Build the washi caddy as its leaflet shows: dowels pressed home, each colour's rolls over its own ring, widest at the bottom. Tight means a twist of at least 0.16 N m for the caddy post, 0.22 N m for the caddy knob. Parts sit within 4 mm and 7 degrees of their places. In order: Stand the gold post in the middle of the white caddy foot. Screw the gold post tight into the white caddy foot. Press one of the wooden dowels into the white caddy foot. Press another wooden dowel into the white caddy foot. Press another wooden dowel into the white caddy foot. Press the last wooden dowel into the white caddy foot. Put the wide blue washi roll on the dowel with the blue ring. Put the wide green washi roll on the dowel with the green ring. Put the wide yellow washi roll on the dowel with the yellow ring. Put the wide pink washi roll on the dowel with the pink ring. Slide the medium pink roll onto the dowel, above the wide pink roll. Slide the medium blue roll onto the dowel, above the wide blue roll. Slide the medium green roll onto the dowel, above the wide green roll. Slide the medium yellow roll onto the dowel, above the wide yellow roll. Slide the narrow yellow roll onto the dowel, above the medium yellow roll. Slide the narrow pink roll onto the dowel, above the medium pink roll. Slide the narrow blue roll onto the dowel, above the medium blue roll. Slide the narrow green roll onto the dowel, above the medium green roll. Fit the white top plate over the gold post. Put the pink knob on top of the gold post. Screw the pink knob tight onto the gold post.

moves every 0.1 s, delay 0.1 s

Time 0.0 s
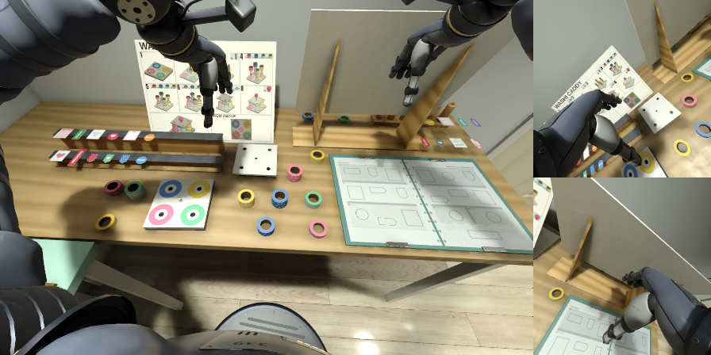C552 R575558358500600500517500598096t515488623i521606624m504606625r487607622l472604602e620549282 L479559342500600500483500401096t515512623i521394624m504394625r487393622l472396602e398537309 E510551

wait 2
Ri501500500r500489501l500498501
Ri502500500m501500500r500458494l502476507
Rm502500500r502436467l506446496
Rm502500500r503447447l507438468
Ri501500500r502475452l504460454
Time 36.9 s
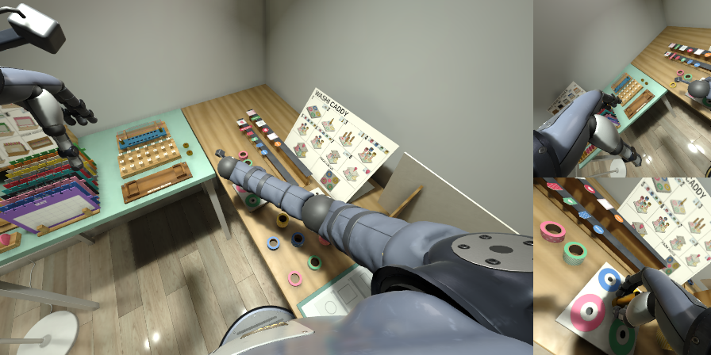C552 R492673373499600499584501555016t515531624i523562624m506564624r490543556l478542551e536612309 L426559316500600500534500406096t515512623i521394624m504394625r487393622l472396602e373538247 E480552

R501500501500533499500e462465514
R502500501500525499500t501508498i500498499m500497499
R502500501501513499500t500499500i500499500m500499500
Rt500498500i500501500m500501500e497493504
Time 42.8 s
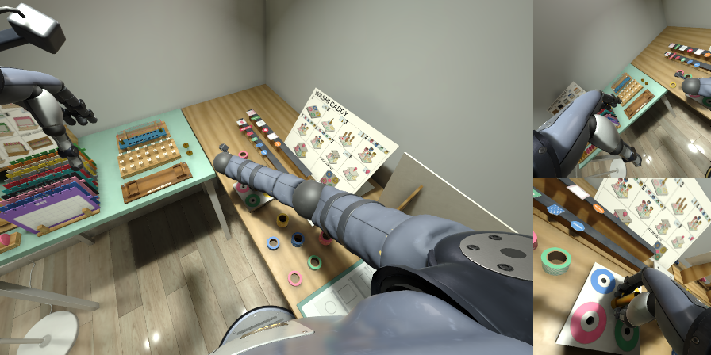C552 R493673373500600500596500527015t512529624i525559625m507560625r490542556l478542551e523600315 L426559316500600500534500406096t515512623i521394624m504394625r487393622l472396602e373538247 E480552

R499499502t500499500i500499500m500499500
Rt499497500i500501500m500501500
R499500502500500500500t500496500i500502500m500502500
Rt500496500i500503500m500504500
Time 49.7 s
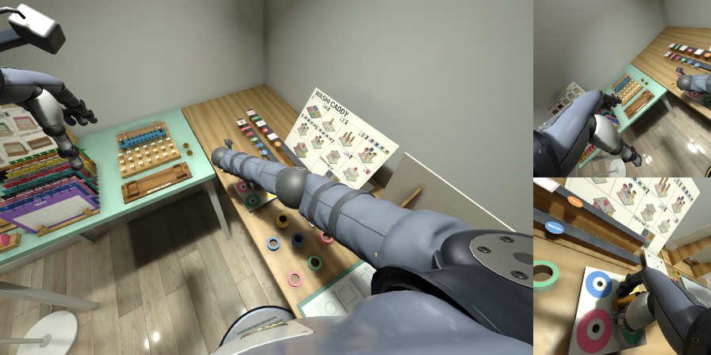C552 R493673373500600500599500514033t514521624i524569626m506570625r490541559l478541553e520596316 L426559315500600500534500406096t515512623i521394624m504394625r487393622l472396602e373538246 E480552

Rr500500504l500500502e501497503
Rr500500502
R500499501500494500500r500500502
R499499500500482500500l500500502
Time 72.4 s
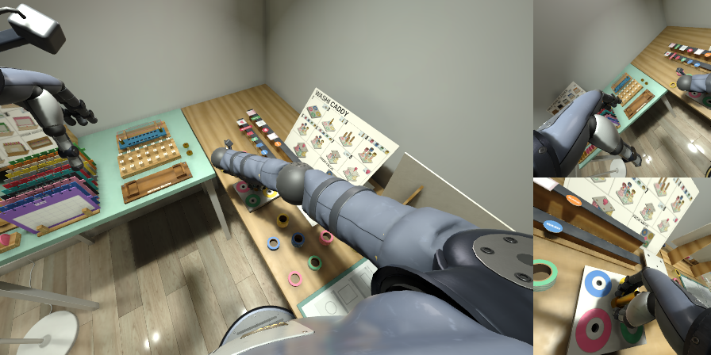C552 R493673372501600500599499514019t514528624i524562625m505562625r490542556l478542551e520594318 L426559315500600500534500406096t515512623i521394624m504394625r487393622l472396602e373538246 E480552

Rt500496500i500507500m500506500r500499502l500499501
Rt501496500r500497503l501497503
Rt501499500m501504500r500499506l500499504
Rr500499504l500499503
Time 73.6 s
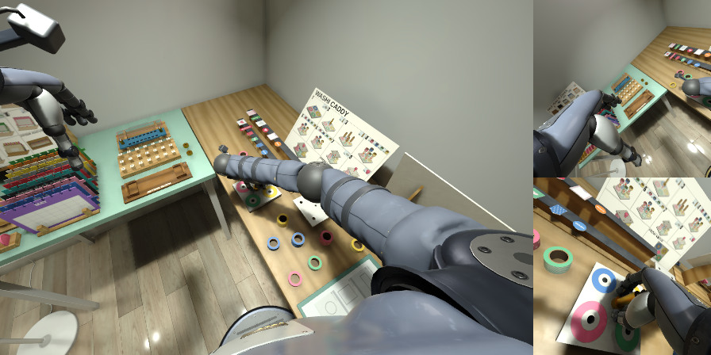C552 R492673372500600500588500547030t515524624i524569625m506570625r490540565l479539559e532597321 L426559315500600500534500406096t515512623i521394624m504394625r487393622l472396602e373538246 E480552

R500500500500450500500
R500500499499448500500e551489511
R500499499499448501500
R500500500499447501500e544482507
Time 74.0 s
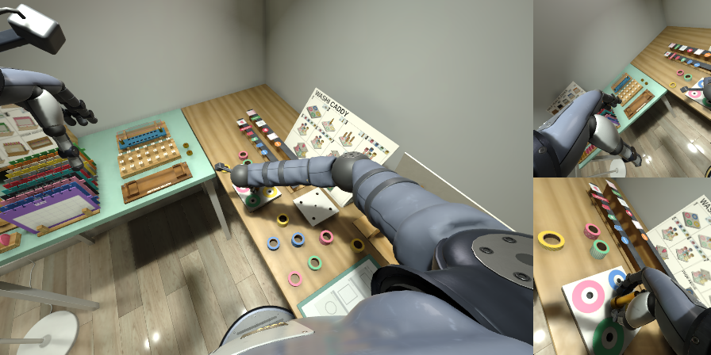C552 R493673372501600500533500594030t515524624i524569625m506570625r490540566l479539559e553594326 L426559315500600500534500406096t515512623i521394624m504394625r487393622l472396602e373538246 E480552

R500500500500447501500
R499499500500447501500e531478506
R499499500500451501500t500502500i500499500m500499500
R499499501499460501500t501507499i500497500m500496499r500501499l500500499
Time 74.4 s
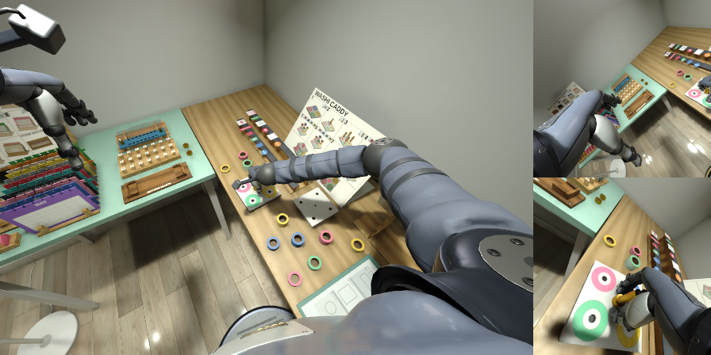C552 R492673372501600500455501589030t515524624i524569625m506570625r490540566l479539559e569586329 L426559315500600500534500406096t515512623i521394624m504394625r487393622l472396602e373537246 E480552

R499499501499468501500t500502500i500499500m500499500r500500501l500500501e497474510
R499498501499471501500m500499500r500500501
R499498502500480501500t500497500l500500501
R500498504501492501500t500498500
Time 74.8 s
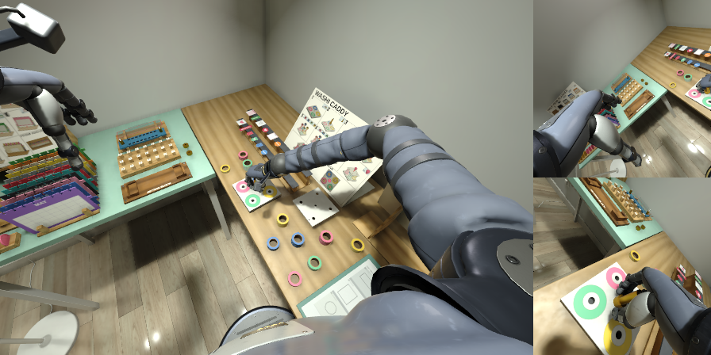C552 R492674371501600499419501558026t515527624i524568625m506568625r490540566l479539560e568575333 L426559315500600500534500406096t515512623i521394624m504394625r487393622l472396602e373538246 E480552

hold
Rt500501500i500499500m500498500
Rt500504500i500495500m500495500
hold
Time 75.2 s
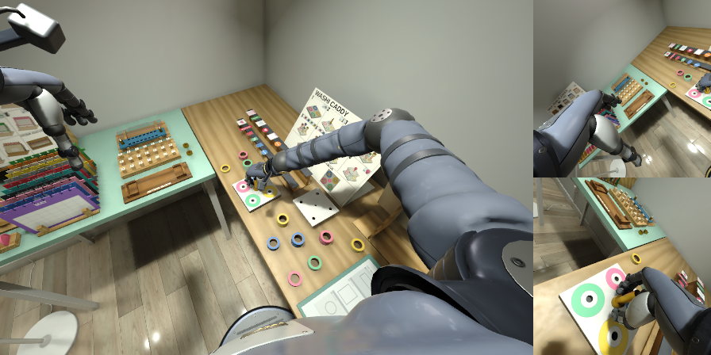C552 R493673372500600500417500555026t515526624i524568625m506567625r490540566l478539560e566572334 L426559315500600500534500406096t515512623i521394624m504394625r487393622l472396602e373538246 E480552

Rt500504500i500495500m500495500
Rt500504500i500495500m500500499
Rt500500499i500499500m500499500
Rt501508498i499497499m500496498r500500498l500500499
Rt501514496i499494498m500492498r500500497l501500497
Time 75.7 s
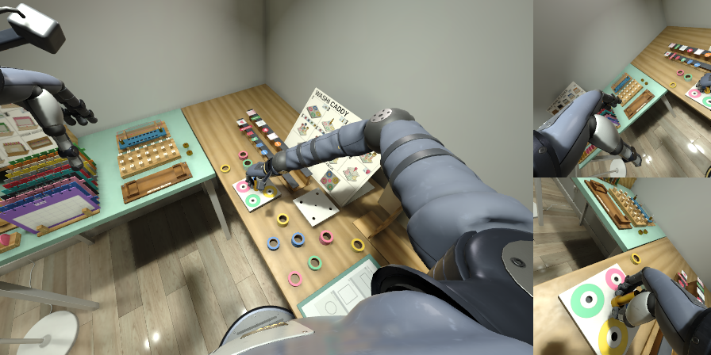C552 R493673372500600500417500555020t515529624i524563626m506564625r490540566l478539560e566572334 L426559315500600500534500406096t515512623i521394624m504394625r487393622l472396602e373538246 E480552

Rt501513497
Rt501513497i499493498r500500497l501501497
Rt501513496m499492497r500500497l501500497
Rt501514496i498493498
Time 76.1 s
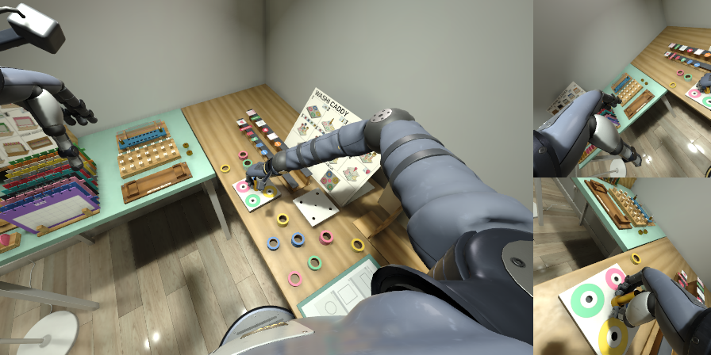C552 R493673372500600500417500555017t515531624i524562625m507563626r490540563l479540557e566572334 L426559315500600500534500406096t515512623i521394624m504394625r487393622l472396602e373538246 E480552

Rr500500497l500500498
Rr500500497l500500498
Rt501515496i499492498l500500498
Rt501515495i499492497r500501498l500501498
Rm500492496
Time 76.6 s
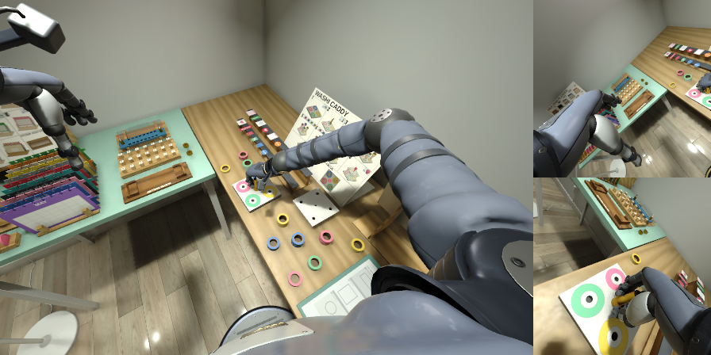C552 R492673372500600500417500555016t515531624i524562625m506562625r491540558l479540553e566572334 L426559315500600500534500406096t515512623i521394624m504394625r487393622l472396602e373538246 E480552

Rt501516495m500491496r499501498l500501499
R499500499500509500500r499501499l500501499e509513495
R499500499500521500500t501517495i499491498
R500500500500529500500t503519494i499491497m500491496r500502499l500501499
R501500500500534500500
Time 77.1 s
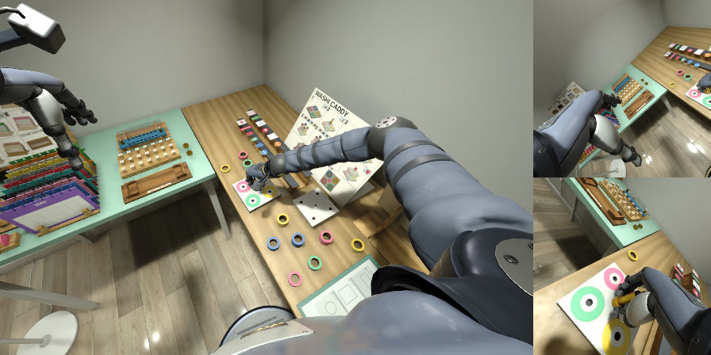C552 R492673372501600500426501567016t513531624i524561625m506562625r490541557l478541552e570577332 L426559315500600500534500406096t515512623i521394624m504394625r487393622l472396602e373538246 E480552

R501500500500542500500e494524491
R500500501501550500500m500490496
R500500501501553500500e469521495
R500500501501553499500
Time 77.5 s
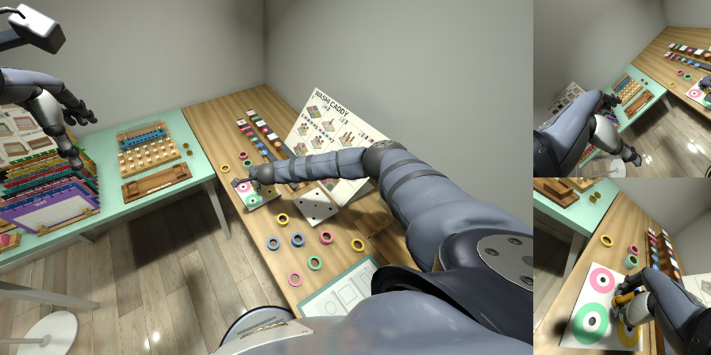C552 R493673372500600499478501598015t514531624i525561625m506562625r490543556l478542551e568589328 L426559315500600500534500406096t515512623i521394624m504394625r487393622l472396602e373538246 E480552

R500500501500553499500
R501500501500554500500e451513492
R501500501500554499500
R501500501500551499500e446501491
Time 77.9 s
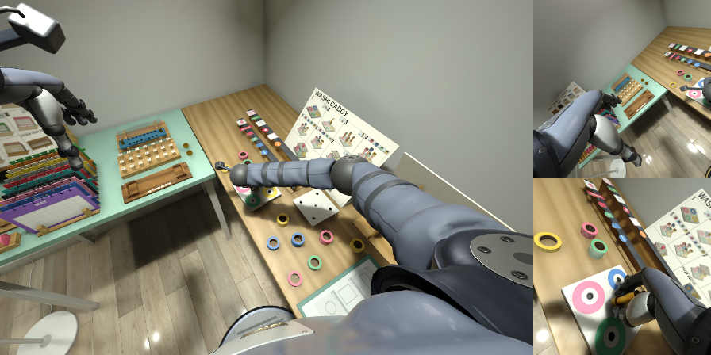C552 R493674372499600500555501583015t514531624i525561625m506562625r490543556l478542551e550596325 L426559315500600500534500406096t515512623i521394624m504394625r487393622l472396602e373538246 E480552

R501500501500543499500
R501499501500536499500
R502499501500532500500t504514495i498494498m500493497
R502500500500520500500t501505499i499498499m500498499
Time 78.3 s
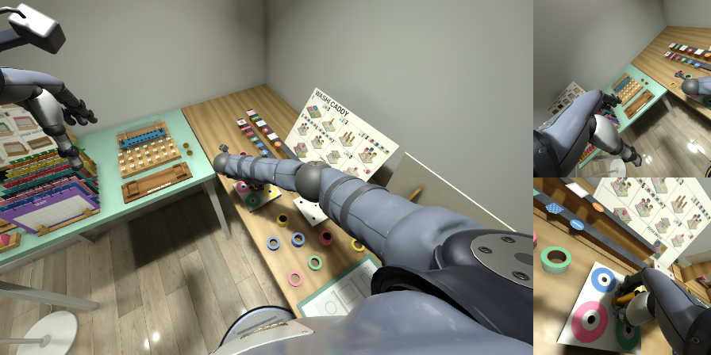C552 R493673372500600499597500526015t514531624i525561625m506562625r490543556l478542551e524595319 L426559315500600500534500406096t515512623i521394624m504394625r487393622l472396602e373538246 E480552

Rt500499500i500501500m500501500
Rt499498500i500502500m500503500
Rt500497500i500503500m500504500
Rt500497500i500504500m500505500
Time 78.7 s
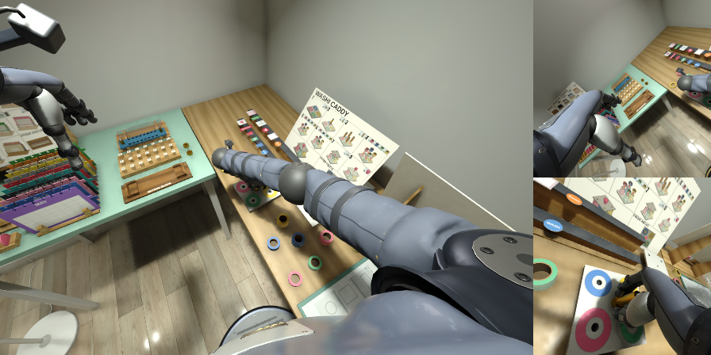C552 R493673372500600499599500514020t514528624i525562625m506563625r490543556l478542551e521594318 L426559315500600500534500406096t515512623i521394624m504394625r487393622l472396602e373537246 E480552

Rt501497500i500505500m500505500r500500503l500498504
Rt501497500i500505500r500499504l500499503
Rt501499500i499503500r500498507l501498506
Rr500499504
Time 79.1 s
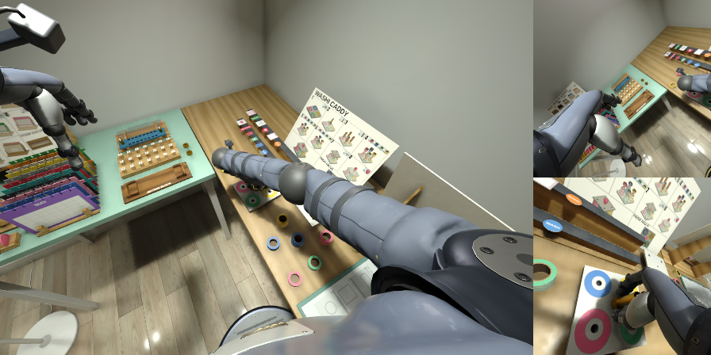C552 R493673372500600499599500514029t514524624i525567625m507568625r490542559l478540554e521594318 L426559315500600500534500406096t515512623i521394624m504394625r487393622l472396602e373538246 E480552

Rr500501503l500500503
Rr500500502l500500502
R499500500500498500500r500500502l500500502
R499499501501486500500
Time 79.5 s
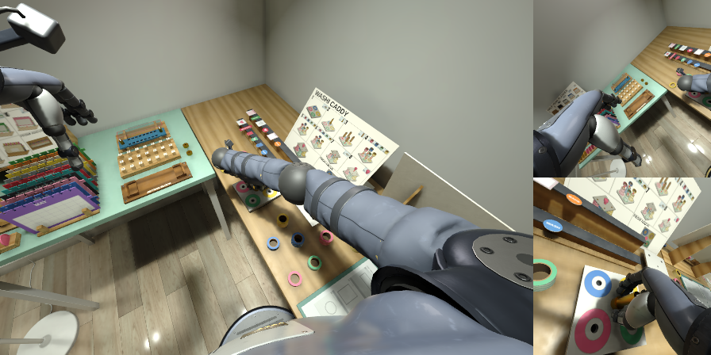C552 R493673372500600499599500516030t515524624i524569625m507569625r490541564l478539558e522594318 L426559315500600500534500406096t515512623i521394624m504394625r487393622l472396602e373538246 E480552

R500499501501473500500r500499501
R502501500500468500500r500499501e542504512
R501501499499461500500
R500500500499453500500r500500501
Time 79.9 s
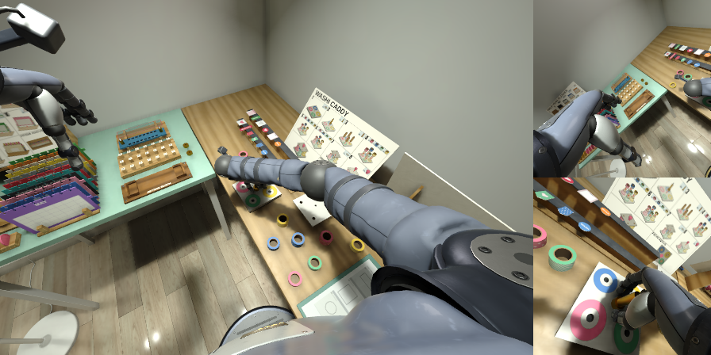C552 R493674373500600500585500553030t515524624i524569625m507569625r490540565l478539559e534597321 L426559315500600500534500406096t515512623i521394624m504394625r487393622l472396602e373538246 E480552

R500500499500448500500e552491512
R500499499500447501500
R500500500499447501500
R499500500499447501500e539481507
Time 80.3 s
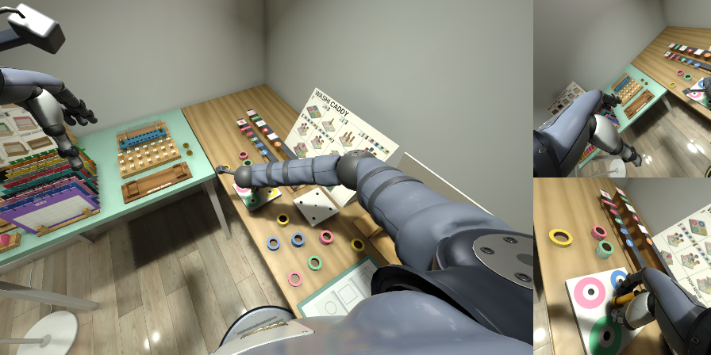C552 R493674372501600500523500597030t515524624i524569625m507569625r490540566l478539559e556593327 L426559315500600500534500406096t515512623i521394624m504394625r487393622l472396602e373538246 E480552

R499499500500447501500
R499499500500448501500t500502500m500499500
R500499501500456501500t501504499e514477507
R500499502500465501500t500501500
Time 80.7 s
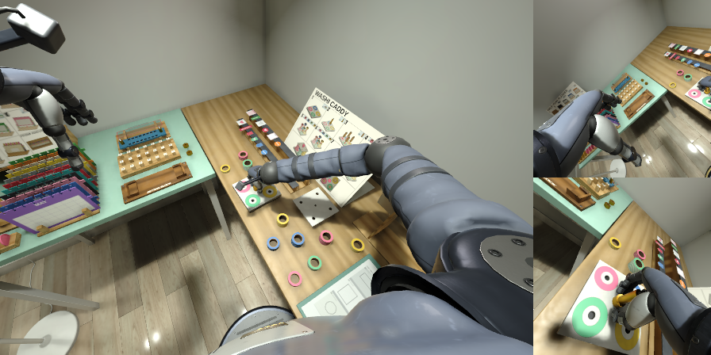C552 R493674372501600500448501585029t515525624i524569625m507569625r490540566l478539559e570585329 L426559315500600500534500406096t515512623i521394624m504394625r487393622l472396602e373538246 E480552

R499499501499469501500t500504499i500499500m500498499
R499499501499474501500t500503500i500497500m500496500
R499497503500486501500m500500501
Rt500502501i500497501m500501501
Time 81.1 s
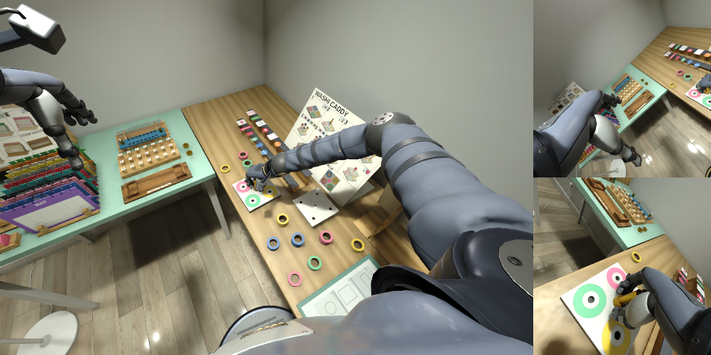C552 R492674372501600500417501556023t515529624i524567625m506566625r490540566l478539559e567574333 L426559315500600500534500406096t515512623i521394624m504394625r487393622l472396602e373538246 E480552

Rt500498500i500497500
Rt500498500i500496500
Ri500495500
R500500501
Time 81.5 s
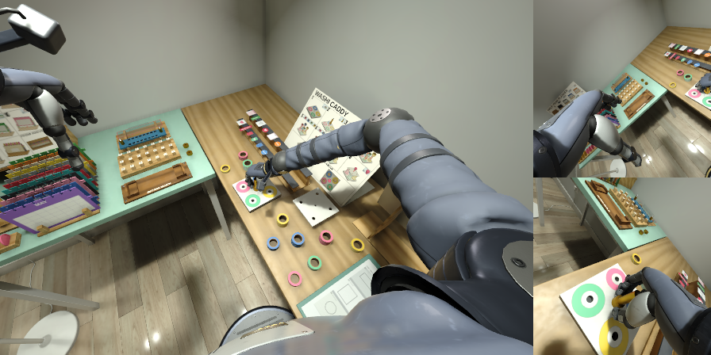C552 R492673372500600499417500555023t515528624i524564625m507568626r490540566l478539559e566571334 L426559315500600500534500406096t515512623i521394624m504394625r487393622l472396602e373538246 E480552

Rt500505500i500499500m500497499
Rt501512497i499496498m500493497r500500497l501500498
Rt502517495i499494497m499491497
Rt501511497i499495498m500495498r500500497l501500497
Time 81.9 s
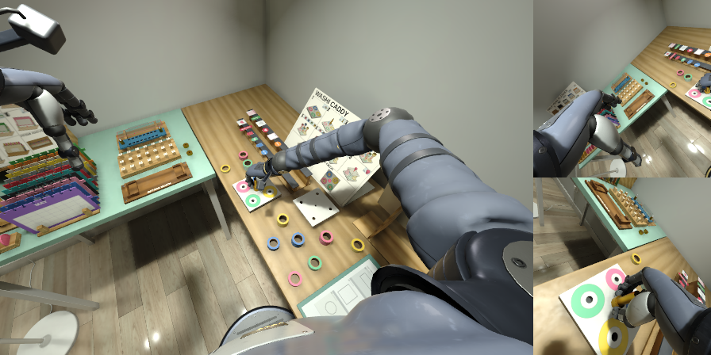C552 R493674372500600499417501555018t515530624i524562625m507564624r490540565l479539558e566571334 L426559315500600500534500406096t515512623i521394624m504394625r487393622l472396602e373538246 E480552

Rt501508498m500497499r500500497
Rt501509497i499494498m500497499r500500497l500500498
Rr500500497l500500498
R500500499500504500500t501512497i499493498m500495499r500500497l500500498e505506498
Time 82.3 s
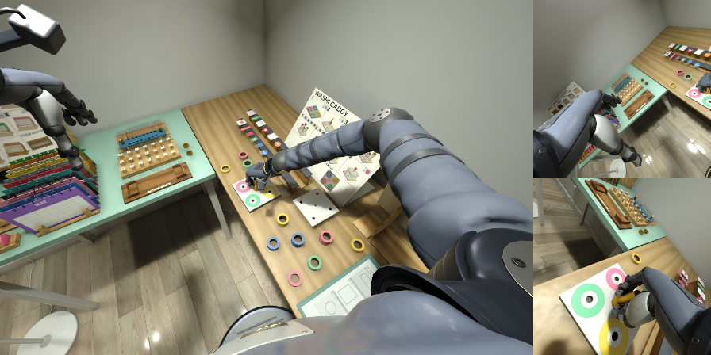C552 R493674372500600499417501555017t515531624i524562625m506564624r490540561l479539556e566571334 L426559315500600500534500406096t515512623i521394624m504394625r487393622l472396602e373538246 E480552

R500501499500515500500l500501498e516522491
R500500500500526500500r500501497l500501498
R501500500501532500500t503514496i498493498m500494498l500501498
R501500501501539500500t503515495m499493497l500501498e498527490
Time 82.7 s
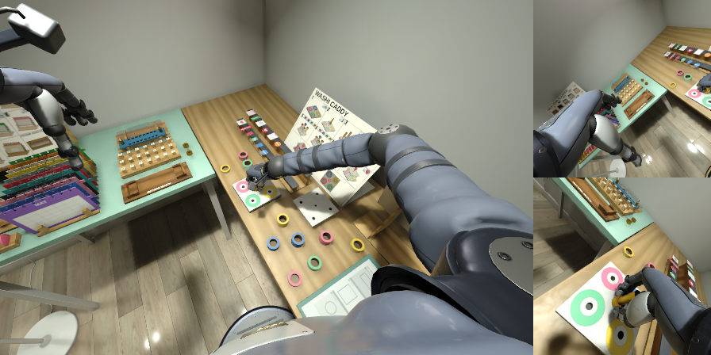C552 R492674372500600499435501576017t514531624i524562625m507564625r490541558l479540553e571579331 L426559315500600500534500406096t515512623i521394624m504394625r487393622l472396602e373538246 E480552

R500500501500547500500t503517495i498490497m499492497r499501499
R500500501500552500500t502515495i498491497m499493497r499501499l500501499e473522495
R501500501501554499500t502517495i498490497
R501500501501553499500t502517494i498491497r500501499e457517494
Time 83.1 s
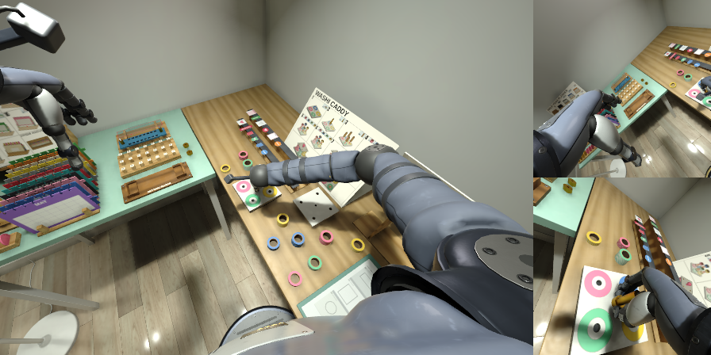C552 R492673372499600499500501600016t515531624i524561625m506562624r490542557l478542551e566590328 L426559315500600500534500406096t515512623i521394624m504394625r487393622l472396602e373537246 E480552

R501500501500553499500
R502500501500553499500r500501499
R502500501500553499500e446503491
R502500501500547499500
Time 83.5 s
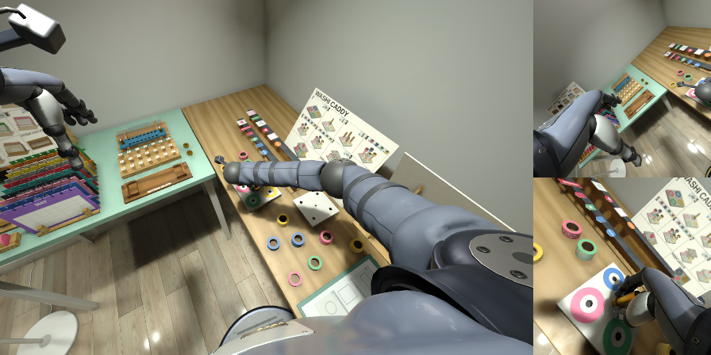C552 R493674372499600500572500569016t514531624i524561625m505562624r490543556l478542551e547597324 L426559315500600500534500406096t515512623i521394624m504394625r487393622l472396602e373538246 E480552

R502500500500538499500
R502500500500534500500i499493497
R502500500500524500500t501508498i499496499m500498499
R502500499500510499500t500499500i500501500m500501500
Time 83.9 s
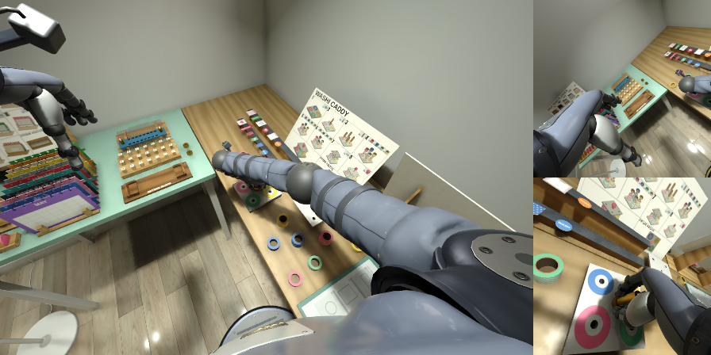C552 R493674372500600500598500519016t514531624i524561625m505562624r490543556l478542551e526596319 L426559315500600500534500406096t515512623i521394624m504394625r487393622l472396602e373537246 E480552

Rt500498500i500502500m500502500
R502500500500500500500t500498500i500503500m500503500
Rt499497500i500504500m500504500
hold
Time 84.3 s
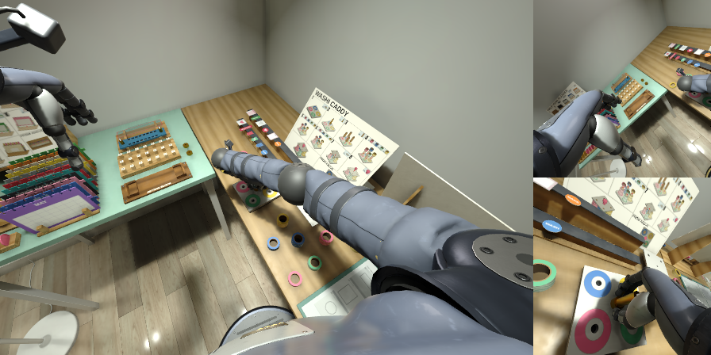C552 R493674372501600500599499514023t514526624i524563625m505564624r490543556l478542551e521594318 L426559315500600500534500406096t515512623i521394624m504394625r487393622l472396602e373538246 E480552

hold
hold
hold
Ri500502500r500499502l500499501
R499499501500491500500t501500500m500501501r500499504l501498503
